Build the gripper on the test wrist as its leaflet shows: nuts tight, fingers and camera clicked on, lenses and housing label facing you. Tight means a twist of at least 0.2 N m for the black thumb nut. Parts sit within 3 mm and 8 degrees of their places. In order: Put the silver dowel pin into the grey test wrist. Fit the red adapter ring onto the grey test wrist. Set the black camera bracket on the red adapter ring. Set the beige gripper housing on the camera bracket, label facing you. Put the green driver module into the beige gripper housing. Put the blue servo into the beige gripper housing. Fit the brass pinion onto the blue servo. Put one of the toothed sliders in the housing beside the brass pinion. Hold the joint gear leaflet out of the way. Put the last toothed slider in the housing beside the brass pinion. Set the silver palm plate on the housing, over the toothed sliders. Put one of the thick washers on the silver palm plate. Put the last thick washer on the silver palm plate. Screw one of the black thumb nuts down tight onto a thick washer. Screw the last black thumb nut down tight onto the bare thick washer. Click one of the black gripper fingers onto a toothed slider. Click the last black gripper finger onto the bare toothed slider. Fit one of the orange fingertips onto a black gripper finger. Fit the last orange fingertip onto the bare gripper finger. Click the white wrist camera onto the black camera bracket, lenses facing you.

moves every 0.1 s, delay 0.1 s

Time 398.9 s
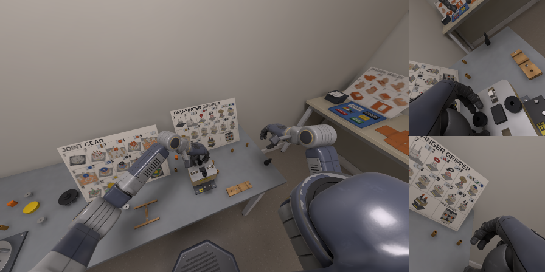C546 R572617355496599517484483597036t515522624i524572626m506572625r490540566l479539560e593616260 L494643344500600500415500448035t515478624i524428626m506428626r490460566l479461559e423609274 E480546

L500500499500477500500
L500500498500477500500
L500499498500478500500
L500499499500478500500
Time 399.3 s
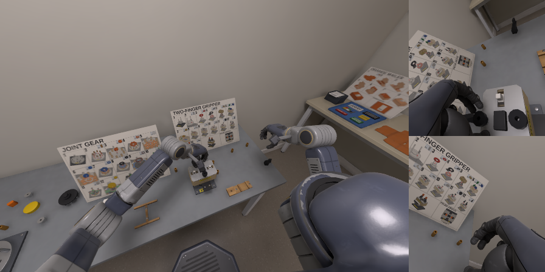C546 R572617355496599517484483597036t515522624i524572626m506572625r490540566l479539560e593616260 L494643344500600500438500421035t515478624i524428626m506428626r490460566l479461559e424612271 E480546

L500499499500477500500
L500500499500477500500
L500500498501477500500
L500499498501477500500
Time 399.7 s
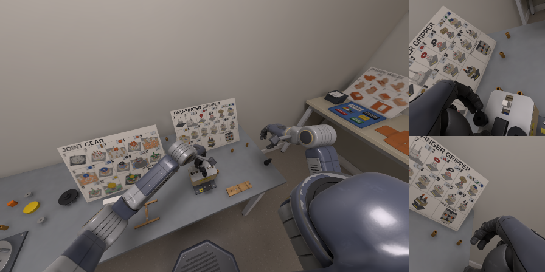C546 R572617355496599517484483597036t515522624i524572626m506572625r490540566l479539560e593616260 L494643344500600499469499405035t515478624i524428626m506428626r490460566l479461559e428615271 E480546

L500499499500477500500e513497507
L500500499499477500500
L500499499500478500500
L500499499500478501500
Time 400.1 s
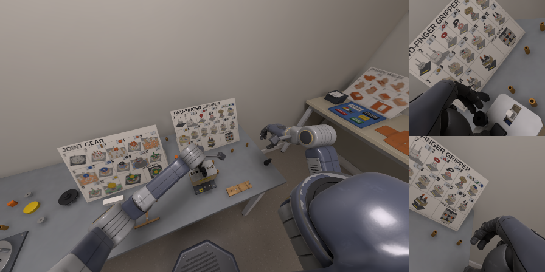C546 R571617355496599517484483597036t515522624i524572626m506572625r490540566l479539560e593616260 L494643344501600500504500400035t515478624i524428626m506428626r490460566l479461559e434614272 E480546

L500499499500478501500
L500500499500480500500
L499500498500484500500
L499499498500492500500
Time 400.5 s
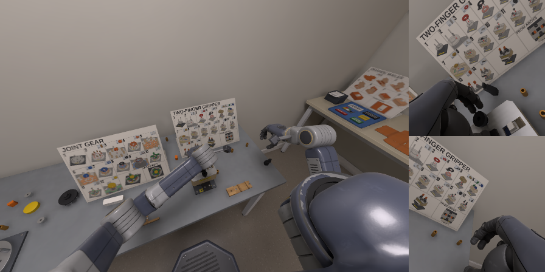C546 R571617355496599517484483597036t515522624i524572626m506572625r490540566l479539560e593616260 L494643344500600500536500407035t515478624i524428626m506428626r490460566l479461559e442613275 E480546

L500499499500498500500
hold
hold
Lt500496500i500505500m500505500
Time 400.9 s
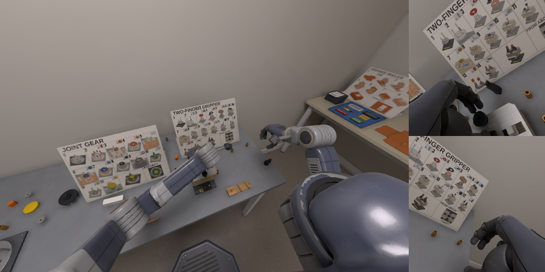C546 R571617355496599517484483597036t515522624i524572626m506572625r490540566l479539560e593616260 L494643344500600500543499410035t515478624i524428626m506428626r490460566l479461559e444612276 E480546

L499499498t500495500i500506500m500506500
Li500506500m500506500
Lt500496500i500506500m500506500
Lt500496500i500506500m500506500
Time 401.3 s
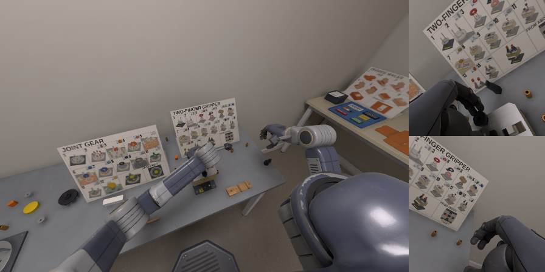C546 R571617355496599517484483597036t515522624i524572626m506572625r490540566l479539560e593616260 L494643344500600500543499410025t515474624i524434626m506434626r490460566l479461559e443612276 E480546

Li500501499m500501499
Lt500496500i500500499m500500499
Lt500495499i499506499m500505498
Lt501481494i498514497m500513496r500500498l500500498
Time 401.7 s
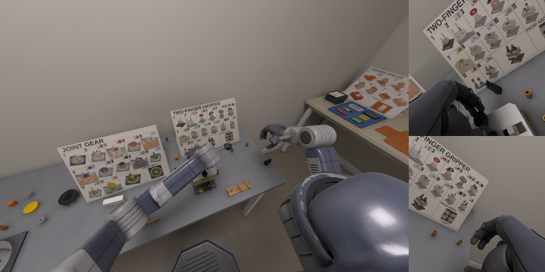C546 R571617355496599517484483597036t515522624i524572626m506572625r490540566l479539560e593616260 L494643344500600500543499410021t516470624i524435625m506435626r490460566l479461559e443612276 E480546

Lt503469487i497521493m499520492r500500497
Lt504465483i496522491m499521490l501500497
Lt504464483i496522491m499521490r500500497
Lr500500497l501499498
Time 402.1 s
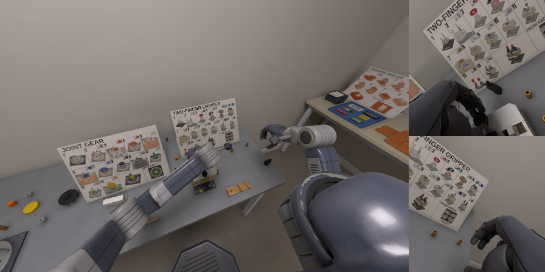C546 R571617355496599517484483597036t515522624i524572626m506572625r490540566l479539560e593616260 L494643344500600500543500410016t516469624i524438626m507437625r490460563l479461557e443612276 E480546

Ll500500498
Li495520492r500500497l500500498
L501500498500504500500
L501500498500520500500t502464482m494521490r500499497l500499498e484503496
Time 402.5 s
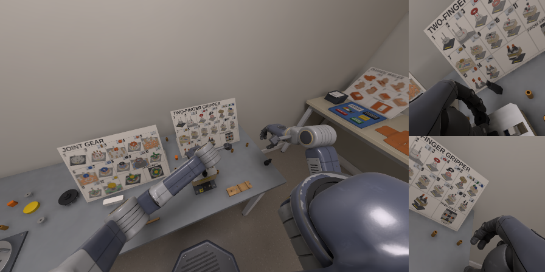C546 R572617355496599517484483597036t515522624i524572626m506572625r490540566l479539560e593616260 L494643344500600500543500410016t518469624i526439626m511437625r490460560l479460554e444612276 E480546

L501500498500534500500
L501500497500526499500
Li495521491m498518491r500499498l500499498
hold
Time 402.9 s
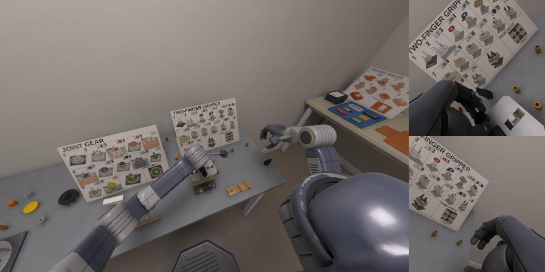C546 R572617355496599517484483597036t515522624i524572626m506572625r490540566l479539560e593616260 L494643345500600500511500401014t522468624i525438626m506440625r490459558l478459552e436614273 E480546

L501499497t496465483r500499499
L500499497500504500500
L499499498500520500500t496467484m500519491r500498500
L499499498500534500500
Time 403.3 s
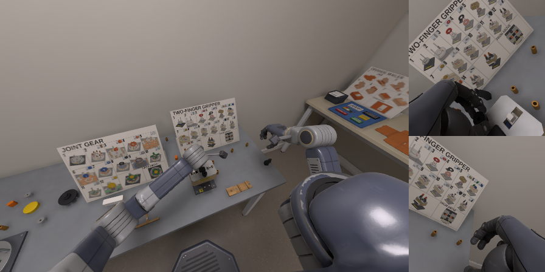C546 R571617355496599517484483597036t515522624i524572626m506572625r490540566l479539560e593616260 L494643344500600500504500400012t522467623i526440625m505439625r490458556l478458551e435614272 E480546

L499499498501525500500t494467484
L500499497500510499500
Lt488468484m500516492
L501499497500501500500
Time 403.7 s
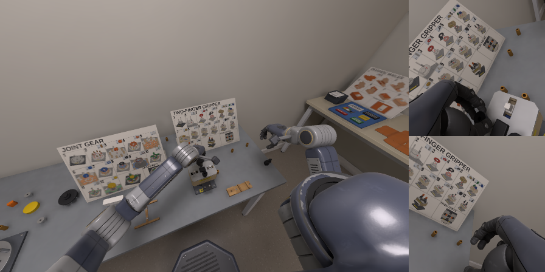C546 R572617355496599517483483597036t515522624i524572626m506572625r490540566l479539560e593616260 L494643344500600500476500403010t526466623i526440625m505441625r490457556l478458551e430615270 E480546

Lt486468484
hold
L500499497500503500500t485468483e496497502
L500499497500513500500
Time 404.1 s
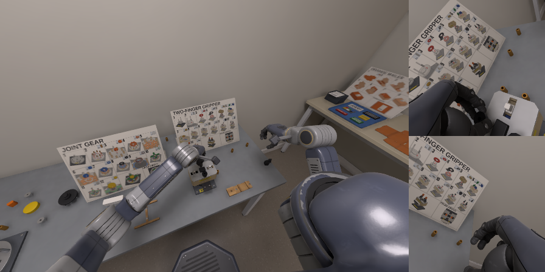C546 R572617355496599517484483597036t515522624i524572626m506572625r490540566l479539560e593616260 L494643344500600500476500403011t526466623i526440625m505440625r490457556l478458551e430615270 E480546

L500499497500522500500t484468483i494519492
L500499497500516499500
L500499497499507499500
Li497521491
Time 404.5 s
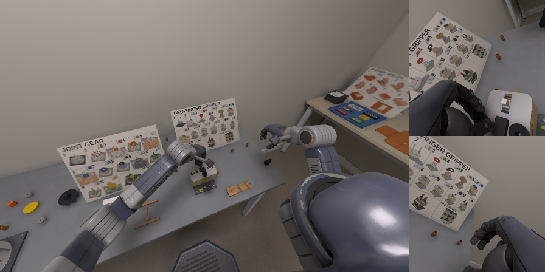C546 R572617355496599517484483597036t515522624i524572626m506572625r490540566l479539560e593616260 L494643344500600500457501410011t526465623i523438626m505440625r490457556l478458551e426614270 E480546

hold
Lt490474489i497516494m500513494
Lt494492497i497505498m500505498
Lt500501500i498498500m500499500
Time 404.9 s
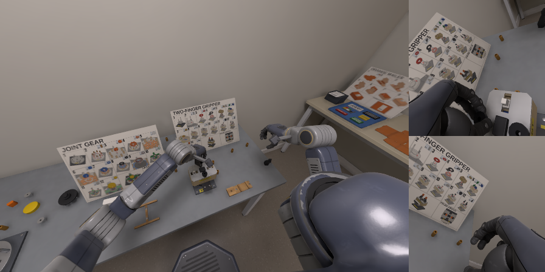C546 R571617355496599517484483597036t515522624i524572626m506572625r490540566l479539560e593616260 L494643344500600500457500410010t527465623i525439625m504440625r490457556l478458551e426614270 E480546

Lt500502500i499497500m501498500
L500499497500501500500t499503500i499497500m501497500
Lt499504500i499497500m501496500
Lt493511501i499492500m501489500r500502503l500501504
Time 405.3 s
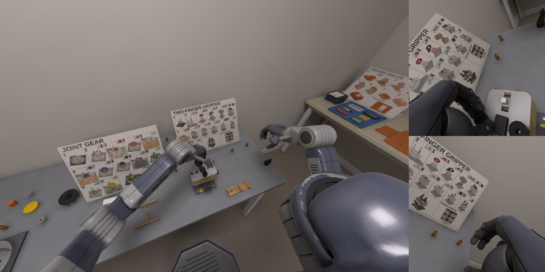C546 R572617355496599517484483597036t515522624i524572626m506572625r490540566l479539560e593616260 L494643344500600500456500410017t527468623i524434626m504437625r490457556l478458551e426614270 E480546

Lt491510501i499492499m502489499r500501503l500501503
Lt491507501i500495499m502491499r500502506l501502506
Lt494503501i500499500m501498500r500501503l500500503
Li501501500m500502500l500500503
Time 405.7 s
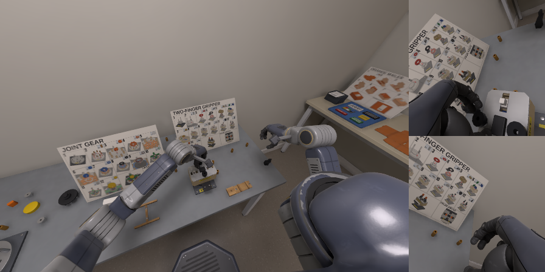C546 R572617355496599517484483597036t515522624i524572626m506572625r490540566l479539560e593616260 L494643344500600500455500411037t518478624i523427625m507425625r490459561l478460555e426614271 E480546

Lt498500500r500500502l500500502
Li500501500m500502500
hold
L500499499500499500500r500500502l501500501
L500499499500493500500
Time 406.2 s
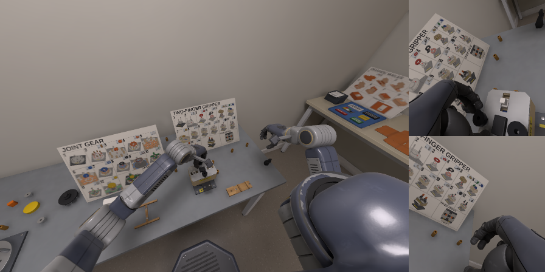C546 R571617355496599517484483597036t515522624i524572626m506572625r490540566l479539560e593616260 L494643344500600500455500411035t516478624i524428625m506428625r490459563l478460558e426614271 E480546

L499499499500486500500
L500500498500482500500r500501501l500501501
L500500498500479500500
L500499499501478500500
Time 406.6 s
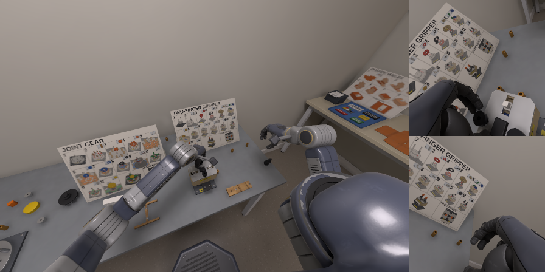C546 R572617355496599517484483597036t515522624i524572626m506572625r490540566l479539560e593616260 L494643344500600499472499404035t515478624i523428625m507428625r490459565l479461559e429615271 E480546

L500499499501478501500
L500500499500479501500
L500499499500479500500e513495509
L499499499500478500500
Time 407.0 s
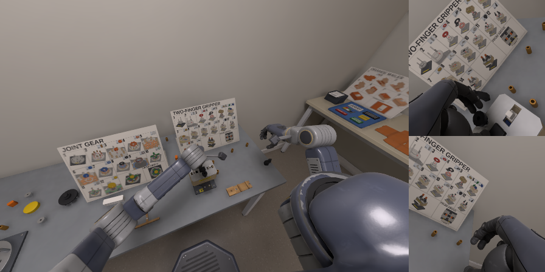C546 R571617355496599517484483597036t515522624i524572626m506572625r490540566l479539560e593616260 L494643344500600500506500400035t515478624i523428625m507428625r490460566l479461560e435615272 E480546

L499499499500479500500
L500500499500482500500
L500499499500485501500
L500499498500492501500
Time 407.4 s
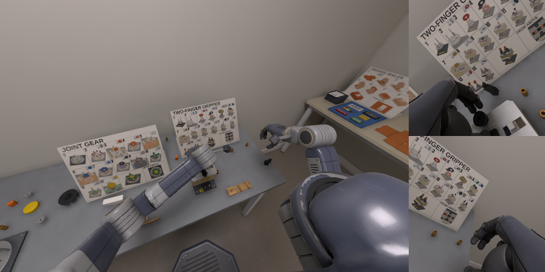C546 R571617355496599517484483597036t515522624i524572626m506572625r490540566l479539560e593616260 L494643344501600500536500407035t515478624i523428625m507428625r490460566l479461560e441613275 E480546

hold
L499500499500500500500
hold
L499499499t500497500i500504500m500504500
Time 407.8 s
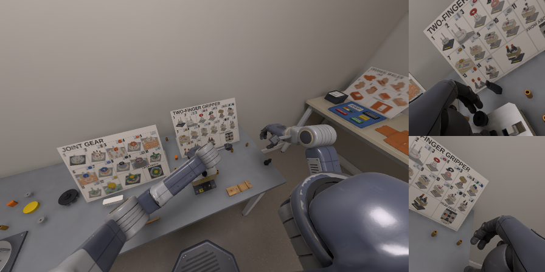C546 R571616355496599517484483597036t515522624i524572626m506572625r490540566l479539560e593616260 L494643344500600500543500410035t515478624i523428625m507428625r490460566l479461560e443612276 E480546

Lt500496500i500505500
Li500505500m500504500
Lt499497500i500505500m500504500
Lt499497500i500505500m500504500
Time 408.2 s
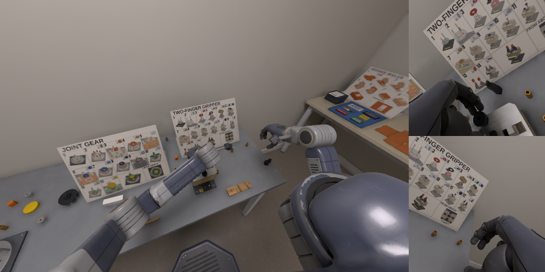C546 R571617355496599517484483597036t515522624i524572626m506572625r490540566l479539560e593616260 L494643344500600500543500410027t516474624i523433625m506433625r490460566l479461560e443612276 E480546

Lt500497500i500505500m500504500
Lt500496500i500501500m500499500
Lt500496500i500499499m500499500
Lt500499500
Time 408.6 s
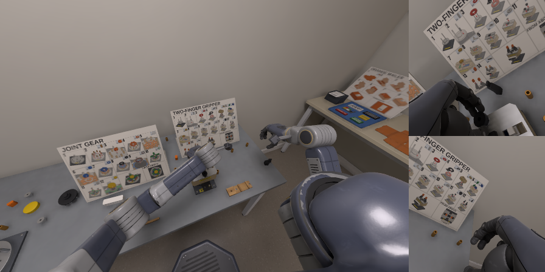C546 R571617355496599517484483597036t515522624i524572626m506572625r490540566l479539560e593616260 L494643345500600500543500410021t515471624i524436626m507434625r490460566l479461560e443612276 E480546

Lt501491497i499508498m500506498r500500499l500499499
Lt502484495i498513497m499511497r500500497l501500497
Lt502482494m499511496
Lt502479493i498513497m499511496r500500497l501499497
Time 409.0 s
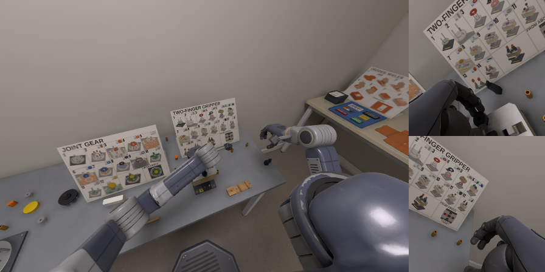C546 R571617355496599517484483597036t515522624i524572626m506572625r490540566l479539560e593616260 L494643345500600500543500410017t515469624i524437625m506436625r490460564l479461558e443612276 E480546

Lt502475490i498514495m500512495r500500497l501500497
hold
Lt503473489i498516494m500513494r500500497l500500498
Lm499514494r500500497l500500498
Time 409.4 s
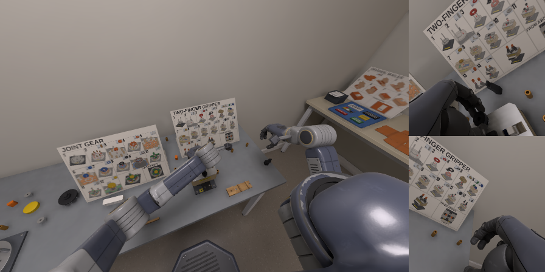C546 R571616355496599517484483597036t515522624i524572626m506572625r490540566l479539560e593616260 L494643344500600500543500410016t515468624i524438625m506437625r491460560l480461555e443612276 E480546

L499499498500503500500t503471488i497517494m499515494l500500498
L499499498500519500500t503468485i496519493m499516493r499499498l500499498
L499499498500534499500t503465483i495520492m500516492
L500499498500525499500e480504493
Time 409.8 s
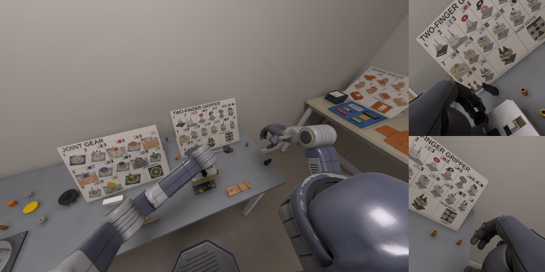C546 R571617355496599517484483597036t515522624i524572626m506572625r490540566l479539560e593616260 L494643344499600500525500403014t518468623i526438625m504439624r490460557l479460552e440613275 E480546

L501499498501509500500t499466483i495522491m501514493r500499499l500499499
L501499499t496466484
hold
L500499498500504500500r500498499l500499499
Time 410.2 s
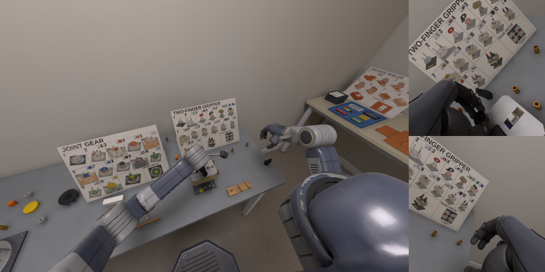C546 R572616355496599517484483597036t515522624i524572626m506572625r490540566l479539560e593616260 L494643344500600501510501400014t521467624i524437626m505439624r490459556l478459551e436614273 E480546

L500500498499520499500
L500500498499533499500t495466483
L499499498500525500500
Lt492468484i496520492m501516493
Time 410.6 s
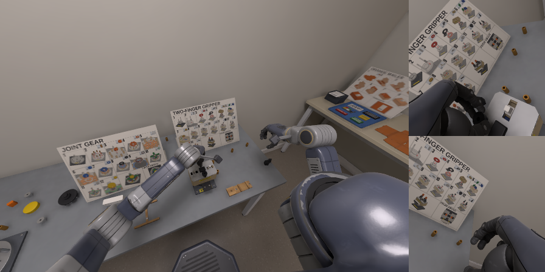C546 R571616355496599517484483597036t515522624i524572626m506572625r490540566l479539560e593616260 L494643344500600500479500402012t522466623i524439625m505438624r490457556l478458551e431615271 E480546

hold
Lt490469484
L498499498500503500500
L498499498500513500500t489468484
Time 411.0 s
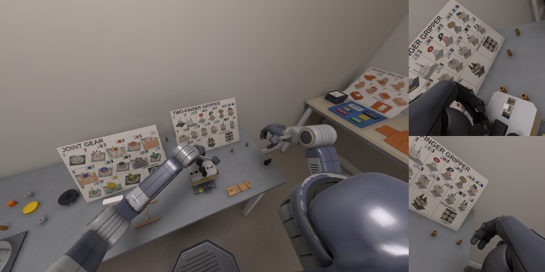C546 R571616355496599517484483597036t515522624i524572626m506572625r490540566l479539560e593616260 L494643344500600500475500403013t523466623i524439625m506437625r490457556l478458550e429615270 E480546

L498499498500520500500e488495501
L498499498500515500500t486469484
L497499498500506500500
Lt488472485i498515493m498519490
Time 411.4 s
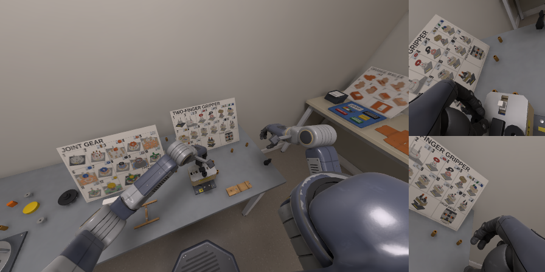C546 R571617355496599517484483597036t515522624i524572626m506572625r490540566l479539560e592616260 L495643343500600500455501410006t520462622i522446623m507435626r490457556l478458550e426614270 E480546

Lt489475487i499506497m498522489
L492499502t496482492i500503499m498518492
L495499501500500500500t497494498i500501500m500507498
L498499500t500501500i500499500m499500500
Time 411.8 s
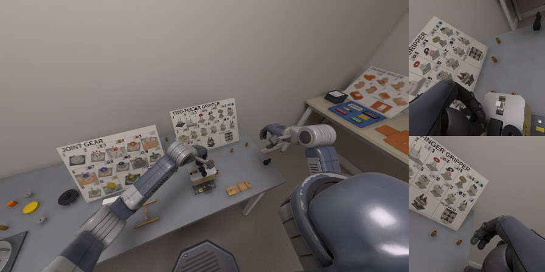C546 R571617355496599517484483597036t515522624i524572626m506572625r490540566l479539560e592616260 L495643343501600501455501411003t519461622i522450622m507434626r490457556l478458550e426614270 E480546

L499499499t500503500i500497500m501498500
Lt499503500i500496501m500497500
Lt499504500i500495501m500497500
Lt497513501i501484502m499493499r500502504l500502504
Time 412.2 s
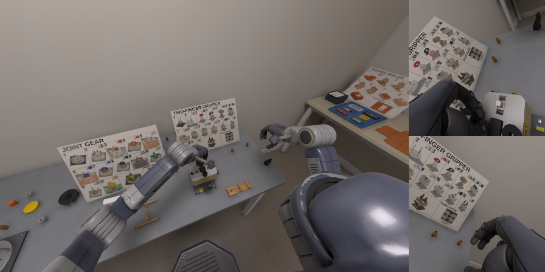C546 R571616355496599517484483597036t515522624i524572626m506572625r490540566l479539560e593616260 L496643343501600501455501411010t519464622i522447622m507431626r490457556l478458550e427614270 E480546

L499493500t496516502i501479503m499495499l500501503
L499487499500498500500t497511502i501479502m499499499r500502507l501502506
L499488499500491500500i501493501l500501502
L498493499500483500500i500501500r500500504l501502503
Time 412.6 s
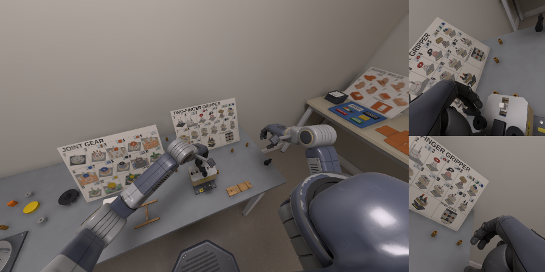C546 R572617355496599517484483597036t515522624i524572626m506572625r490540566l479539560e593616260 L496639343501600501458501409037t516478624i523425625m506427625r490459561l478460555e427613271 E480546

L498496499500478500500r500500502l501501503
L499498499500476500500r500500502
L498500500500476500500r500500502
L497500500500476500500l500500501e514495508
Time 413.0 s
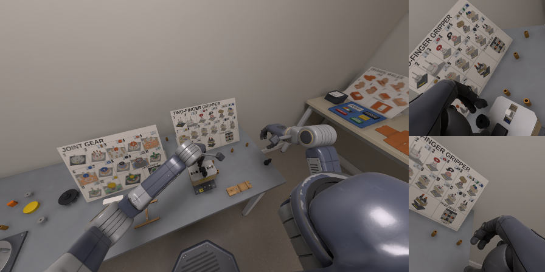C546 R572616355496599517484483597036t515522624i524572626m506572625r490540566l479539560e593616260 L496638344501600500490501401035t516478624i523428625m506428625r490460565l479461558e431614273 E480546

L498499500500476500500
L498499500500476501500
L498500499500476501500
L498502499500477500500
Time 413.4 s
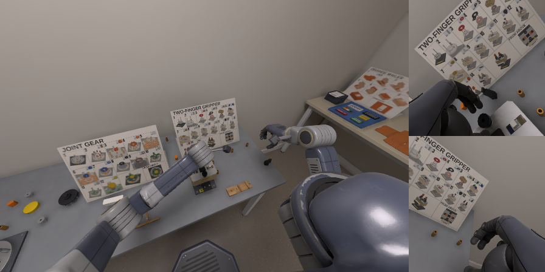C546 R571617355496599517484483597036t515522624i524572626m506572625r490540566l479539560e593616260 L495638344500600500527500404035t516478624i523428625m506428625r490459566l479461559e438612276 E480546

L499508499500486500500
L499513499
L499510499
L499503499500500500500
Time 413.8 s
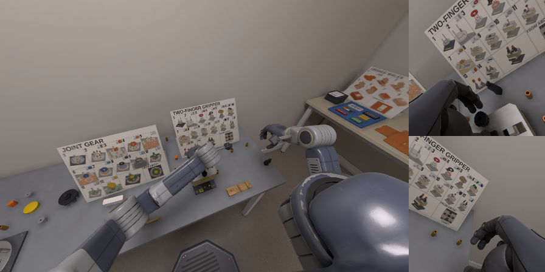C546 R571617355496599517484483597036t515522624i524572626m506572625r490540566l479539560e593616260 L494642344500600500543500410035t516478624i523428625m506428625r490459566l479461559e443612276 E480546

hold
hold
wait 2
Lt499495500i500504500m500505500
hold
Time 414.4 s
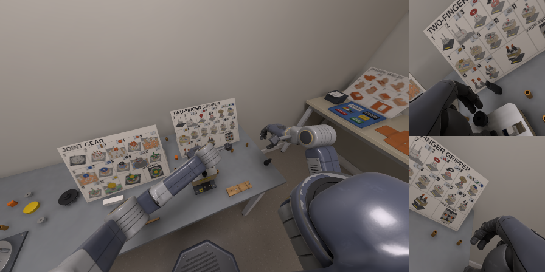C546 R571617355496599517484483597036t515522624i524572626m506572625r490540566l479539560e593616260 L494643344500600500543500410035t516478624i523428625m506428625r490459566l479461559e443612276 E480546

Lm500505500
Lt500496500i500504500m500505500
Lt500496500m500505500
Lt500496500i500504500m500505500
